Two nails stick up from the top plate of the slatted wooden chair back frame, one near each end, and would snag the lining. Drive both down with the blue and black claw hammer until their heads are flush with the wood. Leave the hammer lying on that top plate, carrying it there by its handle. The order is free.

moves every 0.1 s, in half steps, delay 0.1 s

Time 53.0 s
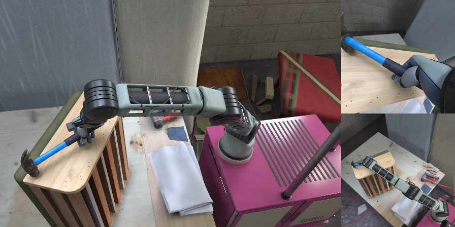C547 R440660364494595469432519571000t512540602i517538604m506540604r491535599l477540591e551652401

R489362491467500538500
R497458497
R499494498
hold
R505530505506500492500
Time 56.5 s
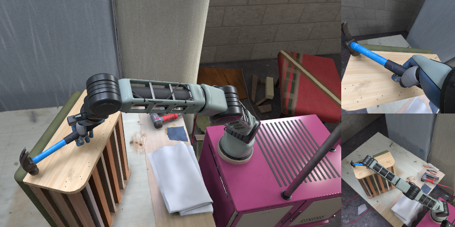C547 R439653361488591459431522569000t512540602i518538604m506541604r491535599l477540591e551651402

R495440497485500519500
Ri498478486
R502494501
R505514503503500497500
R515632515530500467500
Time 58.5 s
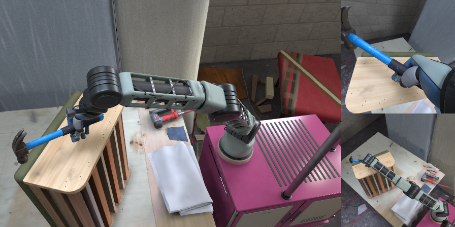C547 R439661362495593464431523569000t512540602i517538604m506541604r491535599l477540591e551652400

R487364489473500537500
R477290477456500558500
R486342487467500545500
R495442495487500518500
hold
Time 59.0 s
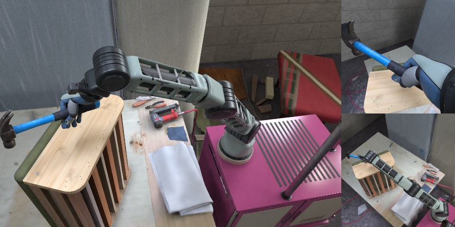C547 R436635360473581449426517566000t512540602i517538604m506541604r491535599l477540591e548651405

R502494501
R505516503503500497500
R514632513529500465500
R523732523553500437500
R516654514536500459500
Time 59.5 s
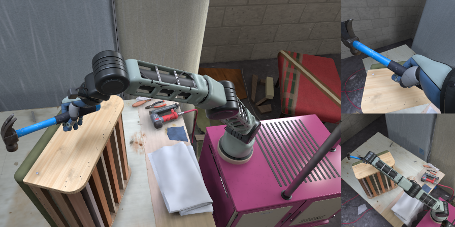C547 R438654361488591461430520568000t512540602i517538604m506541604r491535599l477540591e550653400

R505504503504500499500
R487362489471502535500
R477290479451502555500
R487342489464500541500
R496438495484500517500
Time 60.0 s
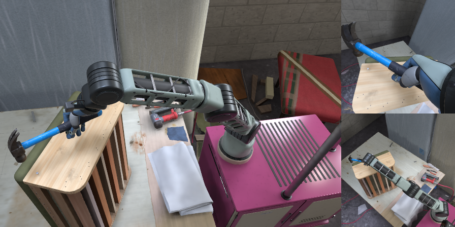C547 R436642360478585453428518567000t512540602i517538604m506541604r491535599l477540591e548652404

R499490496495500505500
hold
hold
R515628515529500465500e511514466
R526740526556500434500e510530439
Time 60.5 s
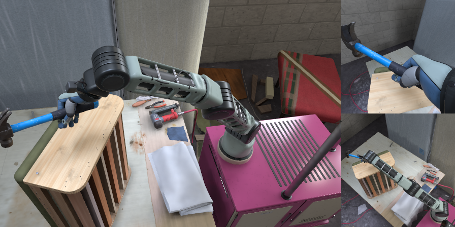C547 R435638359475583450427518566000t512541602i517538604m506541604r491535599l477540591e548653403

R520662513538500458500e501524460
R507502502502500499500
R488364489469500536500
R477292479451502554500
R487340489462502542500
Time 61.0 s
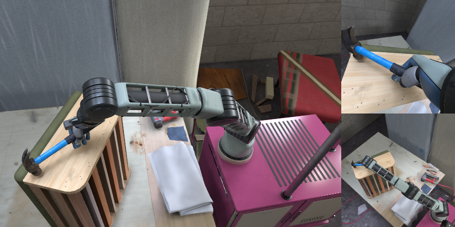C547 R437655360488591461430520569000t512541602i518538604m506541604r491535599l477540591e549653401

R496444495
hold
R500494500
hold
hold
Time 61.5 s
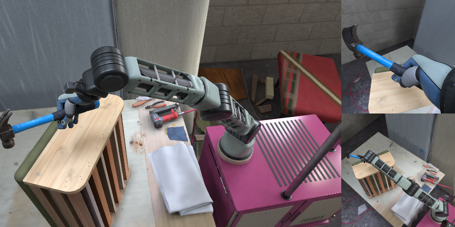C547 R434635358473581448428518566000t512541602i517538604m506541604r491535599l477540591e545653405

R491488507502488499500
R486486510504482499500
R491494511502488499500e422548526
Re451534516
hold
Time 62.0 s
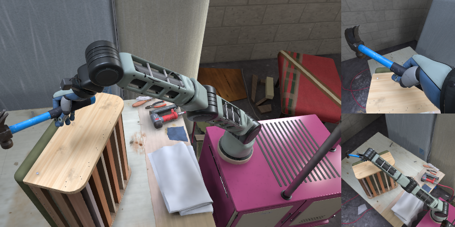C547 R433633359478582447422518560000t512540602i517538604m506541604r491535599l477540591e533660409

R504492501e498502501
R504492501e467524509
Re467524507
R504492501
hold
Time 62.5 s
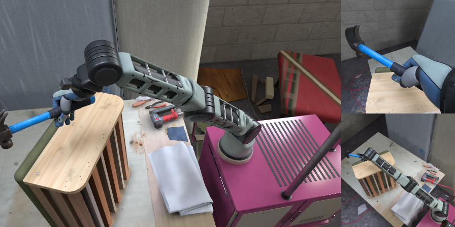C547 R433633359479582447422518560000t512540602i517538604m506541604r491535599l477540591e532661409

Re496502501
Re477518507
R501496502e469524507
Re469522509
R502494501e469522509
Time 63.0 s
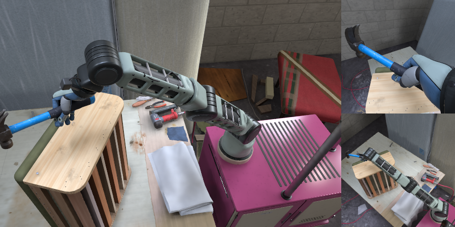C547 R432634359479582447422518560000t512540602i517538604m506541604r491535599l477540591e535659409

R502498501501500502500e478516504
R505524503507500496500
R508554506513500488500
R516562506518500484500
R509568508520502484500
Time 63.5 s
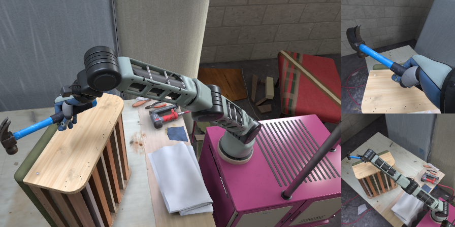C547 R434640360483586452423519561000t512540602i517538604m506541604r491535599l477540591e540656406

R512564505518500484500
R510566506518500482500
R509566508518500484500
R510566506518500484500
R509544504513500488500
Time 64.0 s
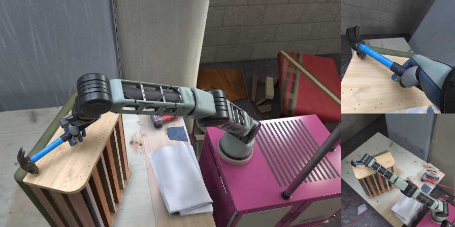C547 R436661362498595470427519565000t512540602i517538604m506541604r491535599l477540591e543657400

R502504501502500499500
R496436495482498518500
R487348489459496539500
R482300488445496549500
R492358494460498534500
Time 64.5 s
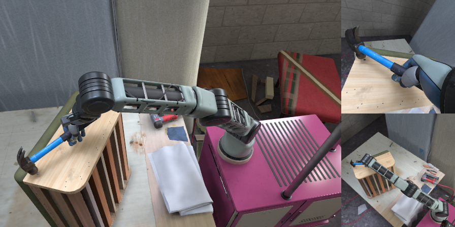C547 R435651361491592461424519562000t512541602i517538604m506541604r491535599l477540591e543656403

R497448497
hold
R501494502499500502500
hold
R502494501
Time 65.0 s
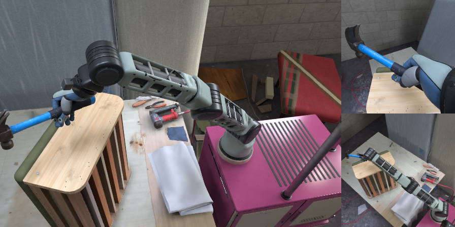C547 R433633359478582447421517559000t512540602i517538604m506541604r491535599l477540591e539656408

hold
R502508501502500499500
R507574509518500484500
R513644515538500466500e529504456
R518678518548500457500
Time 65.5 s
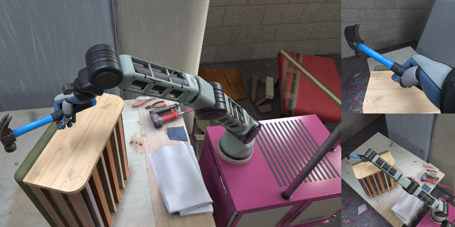C547 R434646360486588455422519560000t512541602i517538604m506541604r491535599l477540591e544655403

R515624515533500470500
R506522507509500493500
R493408498479500521500
R485316483455498546500
R487308485452498549500
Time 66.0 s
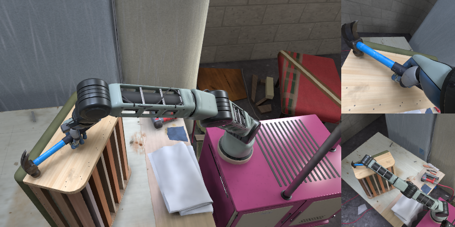C547 R435659362496594467425519563000t512540602i517538604m506541604r491535599l477540591e545656401

R495392491470500527500
hold
R499494498
hold
hold
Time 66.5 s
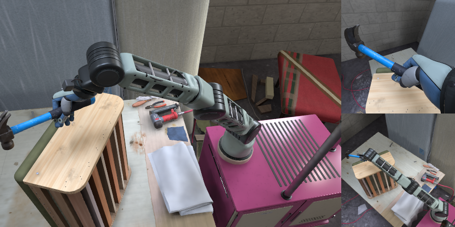C547 R432634359478582447421516559000t512540602i517538604m506541604r491535599l477540591e540655407

R507594510525500478500
R514698521551500454500
R517690516550500455500
R511576509522500481500
R500448500487500512500
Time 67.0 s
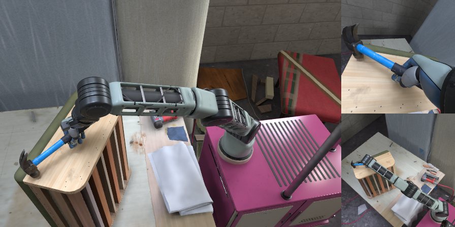C547 R435667363502596474425519564000t512541602i517537604m506541604r491535599l477540591e545656400

R491332490452500543500
R490300488442500552500
R499372496463500531500
R499462498
R499494498497500503500
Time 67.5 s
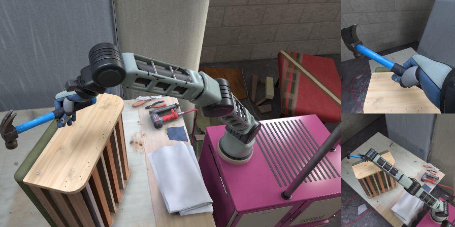C547 R433635360477581446420517558000t512541602i517538604m506541604r491535599l477540591e546651408

hold
R502494501
R505546505512500490500e505508480
R509674516545500460500
R513722517558500448500t513528480
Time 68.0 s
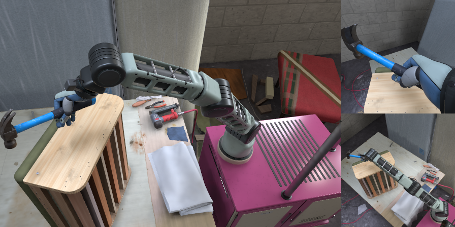C547 R433639361480583448421517559000t512541602i517538604m506541604r491535599l477540591e547651406

R512614511
R505454503490502509500
R495334491455504540500t506529480i498483490m498492496
R497292490447504546500
R501368498466502528500
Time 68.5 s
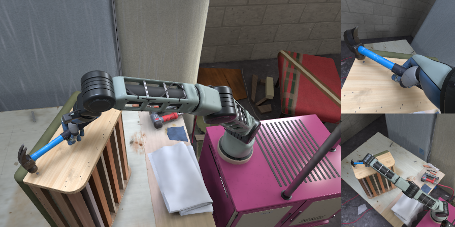C547 R434651362487590457424519562000t512541602i517538604m506541604r491535599l477540591e548652403

R499460498488500510500
hold
R502494501
R503546503512500490500
R506674507545500460500
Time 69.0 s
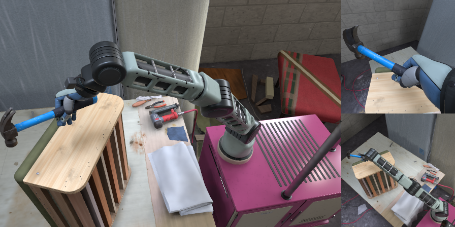C547 R433636361478581446422518560000t511541601i517538604m505541604r491535599l477540591e547651407

R509722508558500448500
R509612504
R505450505490500509500
R498332499457502539500
R502290499447502548500
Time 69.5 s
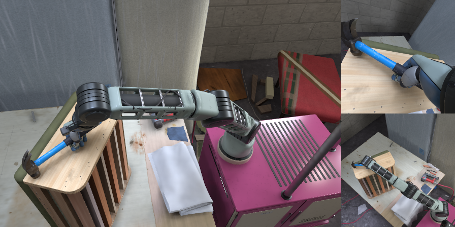C547 R435663362497594467426520564000t511541601i517538604m505541604r491535599l477540591e546655401

R504370501467500530500
R502458499
hold
R504492501
R502492501
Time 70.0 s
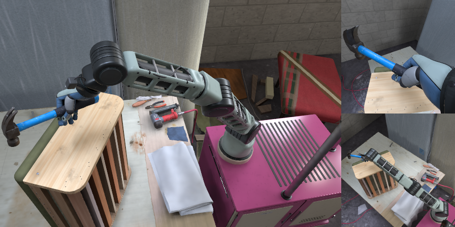C547 R434635361477581446422518560000t511541601i517538604m505541604r491535599l477540591e547651408

R502502501500500500500
R501608502526500476500e494522464
R501728504559500446500
R502686499548500457500
R505536503512500490500
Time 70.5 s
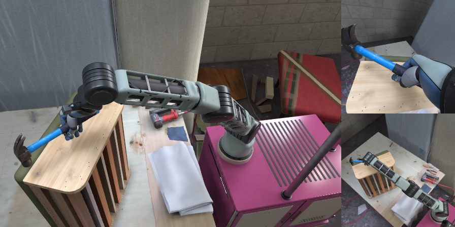C547 R434660362495594465426520564000t511541601i518538604m505541604r491535599l477540591e545656400

R503386503472500525500
R500290500445500549500
R503318503454502542500
R502422501478500519500
hold
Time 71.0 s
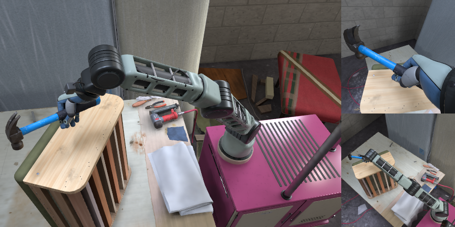C547 R434636361478582447423519561000t512541601i518538604m505541604r491535599l477540591e546652407

R502492499
hold
hold
R501634502535500469500
R501748504565500442500
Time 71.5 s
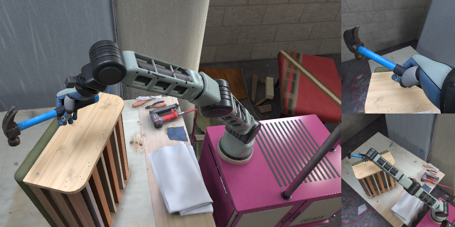C547 R434637362480583448423519561000t512541601i518538604m505541604r491535599l477540591e546653405

R502670499543500461500
R505504505504502499500
R500366500468502532500
R501284496448500550500
R503332503461500538500
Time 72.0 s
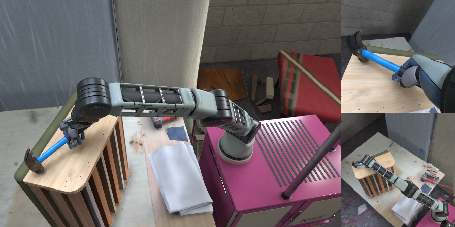C547 R434656361492592462426520564000t512541601i518538604m505541603r491535599l477540591e545655402

R502438501483500515500
hold
R502492501499500502500
hold
hold
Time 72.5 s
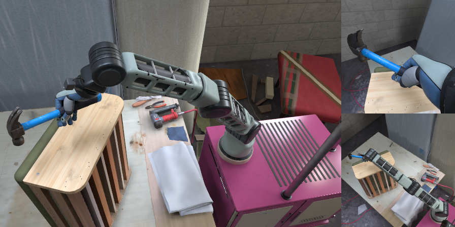C547 R433635361477582447423518561000t512541601i518538604m505541603r491535599l477540591e545652408

R511510516512496505500e540480489
R517528531524490510500
R521530536528488511500
R518532534528488511500
R515528531528488511500
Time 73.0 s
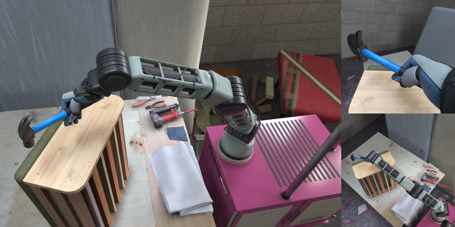C547 R436641366476588458419506558000t512541601i518538604m505541603r491535599l477540591e558646406

R515526529529486513500
R510524528527484513500
R510522526525484514500
R507518525525486514500
R506518521525484514500
